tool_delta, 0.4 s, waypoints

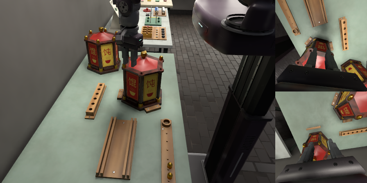R -77 320 1085, -1 100 0, -8 0 -100, 49. L -28 389 735, 0 100 1, -85 -1 52, 29. Base. Camera 646, 1 59 81, 100 -1 0

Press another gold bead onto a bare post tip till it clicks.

R499500500500500500500 L578385538500501483503 B500500500
